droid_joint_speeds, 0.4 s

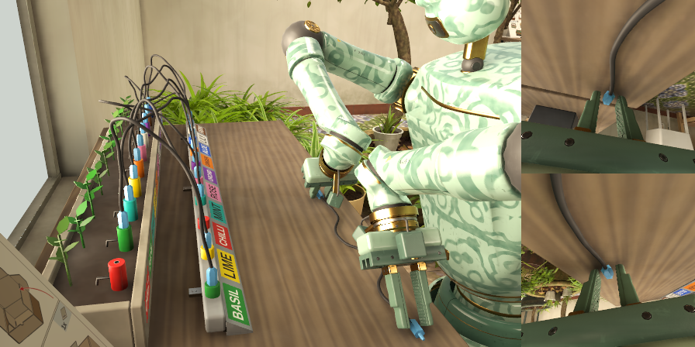R joints 135 3 -118 116 152 -117 49, 406 -121 17, -1 -64 -77, 100 0 -1, 23. L joints 135 43 -125 137 138 -133 48, 407 311 18, 0 64 -77, -100 0 -1, 23. Torso joints 134. Base. Camera 709 773 437, -17 -91 -37, -98 18 1

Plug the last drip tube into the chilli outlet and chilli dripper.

[0.00, 0.00, 0.00, 0.00, 0.00, 0.00, 0.00, 1.00, -0.01, 0.00, 0.00, -0.01, 0.00, 0.00, 0.00, 1.00, 0.000, 0.000, 0.000, 0.000]
